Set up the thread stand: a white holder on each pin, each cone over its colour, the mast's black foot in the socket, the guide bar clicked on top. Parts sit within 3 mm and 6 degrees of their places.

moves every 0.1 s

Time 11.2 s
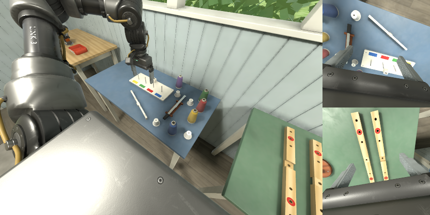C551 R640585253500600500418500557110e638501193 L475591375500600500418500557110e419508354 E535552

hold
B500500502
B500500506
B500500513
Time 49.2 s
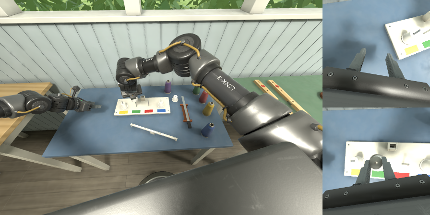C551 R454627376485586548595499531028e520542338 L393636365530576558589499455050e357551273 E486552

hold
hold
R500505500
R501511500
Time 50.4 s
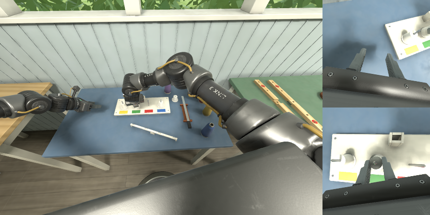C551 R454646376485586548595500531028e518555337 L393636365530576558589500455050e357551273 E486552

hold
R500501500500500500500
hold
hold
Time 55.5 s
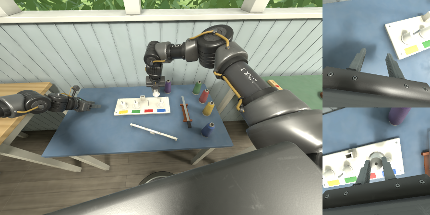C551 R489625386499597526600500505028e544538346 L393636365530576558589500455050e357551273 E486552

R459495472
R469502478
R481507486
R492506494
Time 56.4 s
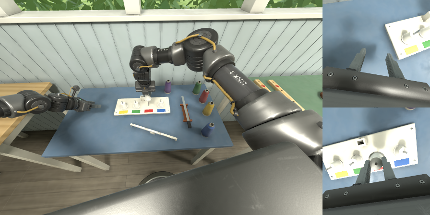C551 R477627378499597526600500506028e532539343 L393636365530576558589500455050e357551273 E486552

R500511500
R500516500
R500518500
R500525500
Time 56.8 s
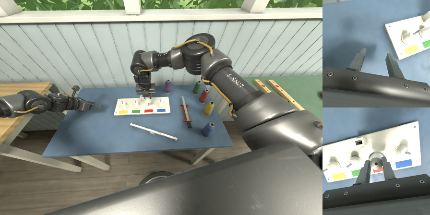C551 R477633378499597526600500506028e532544343 L393636365530576558589500455050e357551273 E486552

R500532500
R500530500
R500521500
R500512500
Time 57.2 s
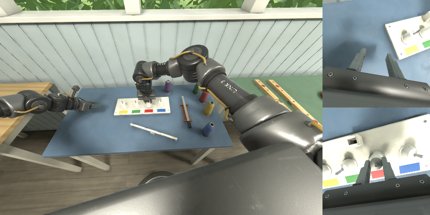C551 R477644378499597526600500506028e530552343 L393636365530576558589499455050e357551273 E486552

R500506499500500500522
hold
R500501500
hold
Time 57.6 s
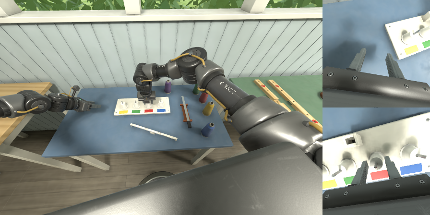C551 R477646378499597526600500506049e530553343 L393636365530576558589500455050e357551273 E486552

hold
hold
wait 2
R501489500
R504477500501499500500
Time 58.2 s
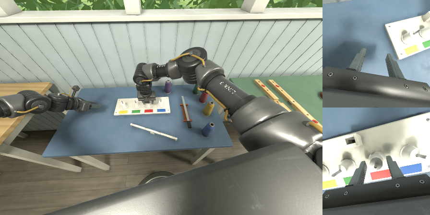C551 R477645377499597526600500506050e530552343 L393636365530576558589499455050e357551273 E486552

R513464498503497501500
R524458495503496501500
R537464492503497501500e546469509
R547475490503497501516e551474507
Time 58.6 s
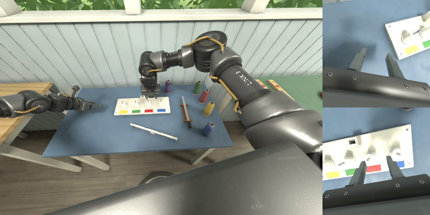C551 R486630376496595530600501510050e544541346 L393636365530576558589499455050e357551273 E486552

R553487490503496501500e557483505
R555494490503496501500e559491502
R556498490503496500500e559497499
R556497491503496500500e558498495
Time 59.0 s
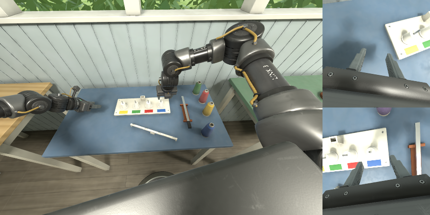C551 R508626372493594535599502516066e568536347 L393636365530576558589499455050e357551273 E486552

R556496493503497500500e560498491
R555494494503497501500e561497486
R555494495503496501500
R555494496503496500500
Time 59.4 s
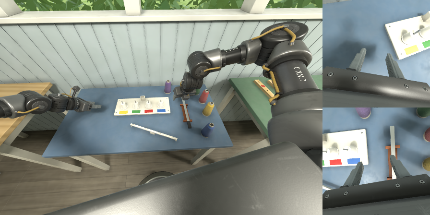C551 R532624369490592539598502521066e594535342 L393637365530576558589499455050e357551273 E486552

R555495496503497500500
R555495496504497500500
R556495495504497500500
R555496495504497500500e558509454
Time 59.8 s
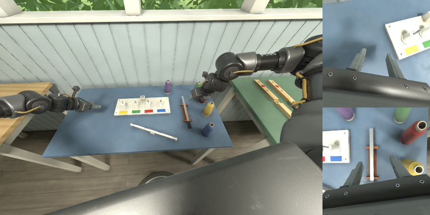C551 R555622367488589543597501526066e620538328 L393636365530576558589499455050e357551273 E486552

R556498494504497501500e555512449
R554500494503497501500
R542503496503497500500
R529506497
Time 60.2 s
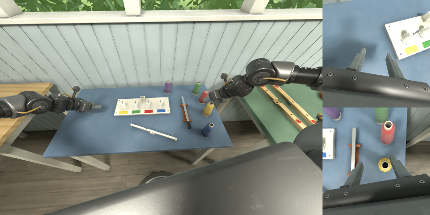C551 R576622366485587547595501530066e640544307 L393637365530576558589500455050e357552273 E486552

R514504499501499500500
hold
R500500500
hold
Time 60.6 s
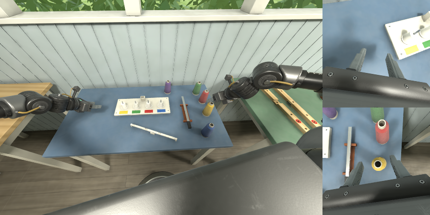C551 R580623365484587547595500531066e643546303 L393637365530576558589500455050e357552273 E486552

hold
R500508500
R500517500
R500527500
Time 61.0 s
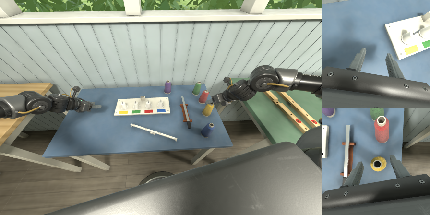C551 R580628365484587547595500531066e643547304 L393637365530576558589500455050e357552273 E486552

R500532499
R501529499
R500522499500500500467
R500512500
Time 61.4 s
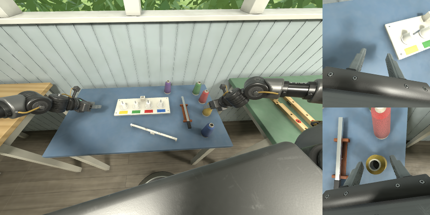C551 R580639365485587547595500531061e641551305 L393637365530576558589500455050e357552273 E486552

R500505500
hold
hold
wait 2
R494492500
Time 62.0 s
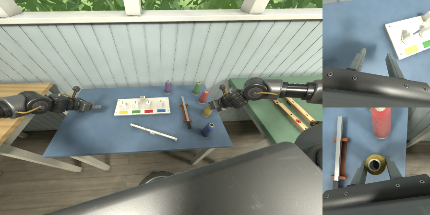C551 R580640365484587547595500531045e641551306 L393637365530576558589500455050e357552273 E486552

R485484501
R468478503500498500500e482486525
R455478504500496499500e471483538
R447481504500495499500e463484543
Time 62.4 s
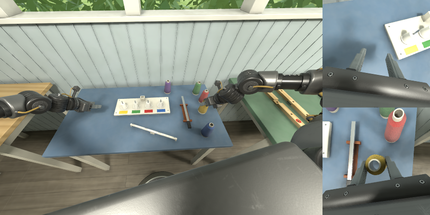C551 R568632366483587547594500534045e634546315 L393636365530576558589500455050e357551273 E486552

R444484504499495500500e458485542
R444486503499494500500e455486539
R444487503500494500500e452486536
R444488502500494500500e450485532
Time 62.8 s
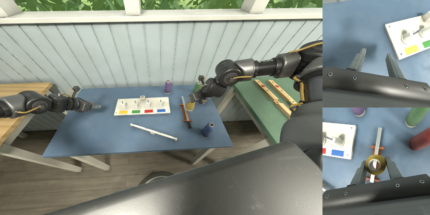C551 R545626367480587545591500541045e616540331 L393637365530576558589500455050e357551273 E486552

R443488501500494500500
R443487500500494500500
R444487499500494500500
R444488498500494500500
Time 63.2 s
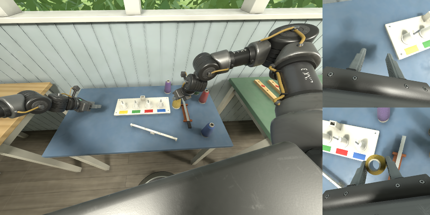C551 R521620367477587543587500549045e594535342 L393636365530576558589500455050e357551273 E486552

R444488499500494500500e448489513
R444489500500494501500e450489509
R444490502500494501500
R444491503500494501500
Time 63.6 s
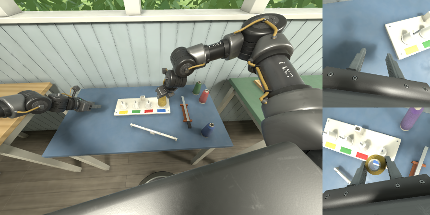C551 R497616368473587540583500556045e572531346 L393636365530576558589500455050e357551273 E486552

R444492504500494500500
R443493505501494500500
R444494506501494501500
R444495506500494501500
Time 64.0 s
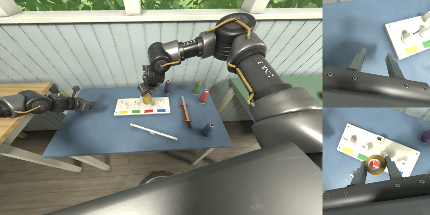C551 R473613370469587538577500563045e552531346 L393636365530576558589500455050e357551273 E486552

R444496507500494501500e452500492
R444496508501494501500e449501489
R444497508501494501500
R444501508501494501500
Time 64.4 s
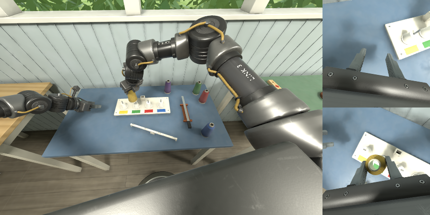C551 R449612372465587535571500570045e531533342 L393636365530576558589500455050e357551273 E486552

R447503509501495501500
R460508507501496500500
R474510505501497500500
R488507503
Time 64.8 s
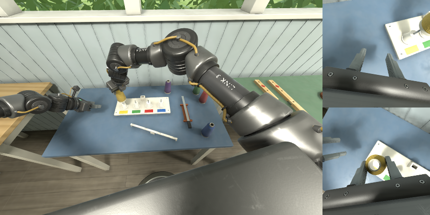C551 R432615375463587533567500574045e514538335 L393636365530576558589499455050e357551273 E486552

hold
hold
hold
hold
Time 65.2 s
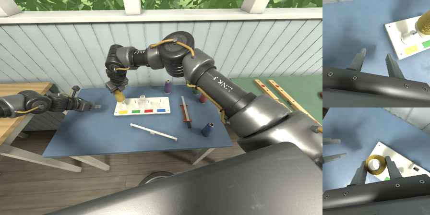C551 R431616375463587533567500575045e513539334 L393636365530576558589500455050e357551273 E486552

R501509500
R501519500
R501530500
R501534501
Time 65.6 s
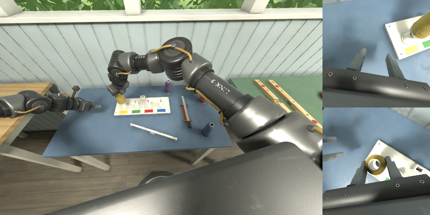C551 R431623376463587533567500575045e513544334 L393636365530576558589500455050e357551273 E486552

R501531500
R500523499
R501513500
R500506500500500500521
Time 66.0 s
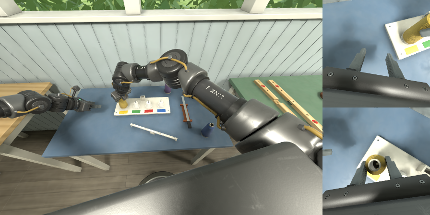C551 R431633375463587533567500575045e512551334 L393636365530576558589499455050e357551273 E486552

R501502500
hold
R501501500
hold
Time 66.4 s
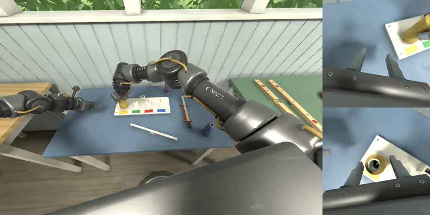C551 R431634376463587533567500575066e512552334 L393636365530576558589500455050e357551273 E486552

hold
hold
hold
R501488500
R503476500
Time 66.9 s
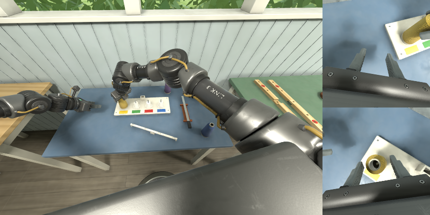C551 R431631376463587533567500575066e512551334 L393636365530576558589499455050e357551273 E486552

R512464502500502500500
R524459504500504500500
R539467509500505500500
R550482512499505500500
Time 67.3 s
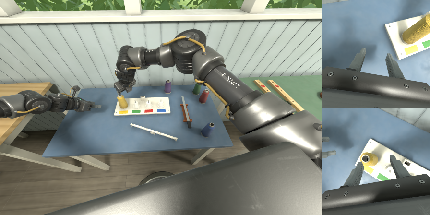C551 R443617378465587536571500571066e522539339 L393636365530576558589499455050e357551273 E486552

R556494514499506500500e548487517
R557499515499506499500
R557502515499506499500
R557503516500506500500
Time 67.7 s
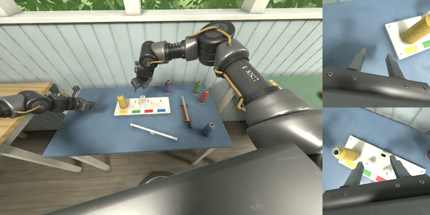C551 R467617385469587538577500564066e543536346 L393636365530576558589499455050e357551273 E486552

R556503516500507500500
R556502516499507499500
R556502516499506499500
R555502517500506500500e544498499
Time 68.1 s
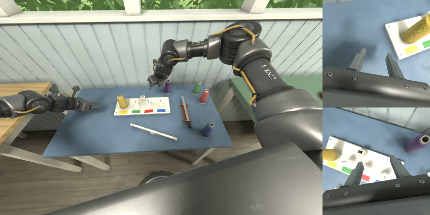C551 R491618392473587540582500557066e563536348 L393636365530576558589499455050e357551273 E486552

R556503517500506500500e543498497
R556502517500506500500
R557502517500506500500
R557502518500507500500
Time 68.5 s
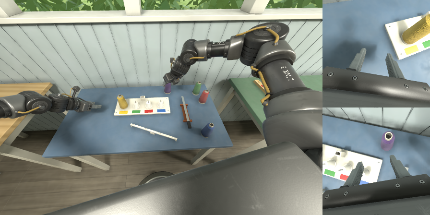C551 R514619399476587542587500549066e581536346 L393637365530576558589500455050e357551273 E486552

R556503517500507500500
R556503517501506500500
R555502517501506500500e532502489
R556502518500507500500e529500488
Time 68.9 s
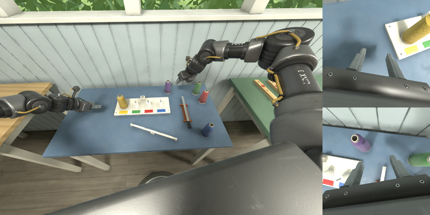C551 R538620406480587545591500540066e597538341 L393637365530576558589500455050e357551273 E486552

R555501518500506500500
R555502518501506500500
R556503518501506500500
R554504517501505500500
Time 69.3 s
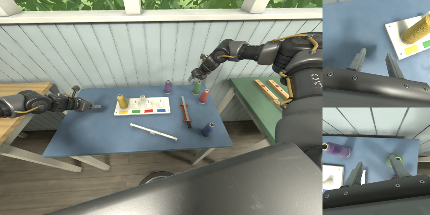C551 R561621414484587547595500532066e608539336 L393636365530576558589500455050e357551273 E486552

R543505513
R529506509
R514504505
hold
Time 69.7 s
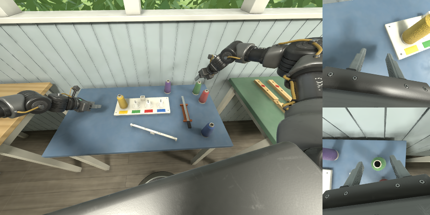C551 R572623417484586548595500531066e612541334 L393636365530576558589500455050e357551273 E486552

hold
hold
hold
R500508499
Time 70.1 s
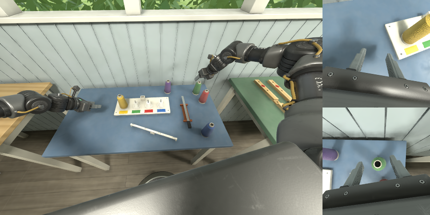C551 R572623418484586548595500531066e612541334 L393636365530576558589500455050e357551273 E486552

R500517499
R500527500e495512504
R500532500
R500530500
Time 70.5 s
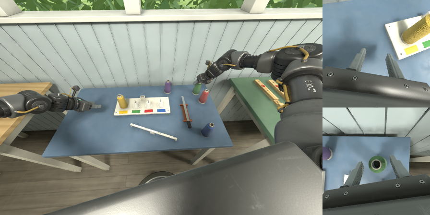C551 R572634417484587547595500531066e610546335 L393636365530576558589500455050e357551273 E486552

R500522500500500500467
R500511500
R500505499
hold
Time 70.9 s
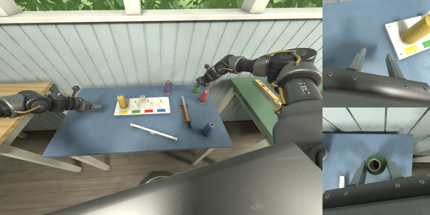C551 R572639417484587548595500531046e609550336 L393636365530576558589500455050e357551273 E486552

hold
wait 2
R494493497
R485485494
R469479490
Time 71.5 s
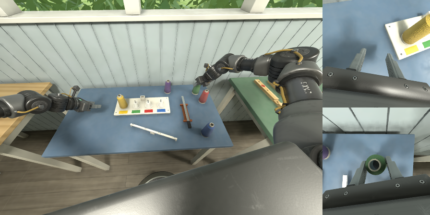C551 R569636416484586548595500531046e609548336 L393636365530576558589500455050e357551273 E486552

R456478484
R450480482
R448483481e477485511
R449485481
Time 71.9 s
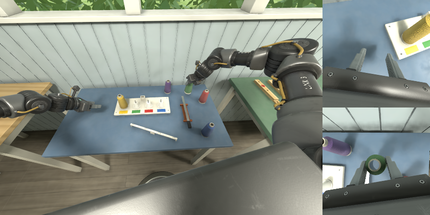C551 R549628409484586548595500531046e603543339 L393636365530576558589500455050e357551273 E486552

R449486481
R448487481
R448487481
R448487482
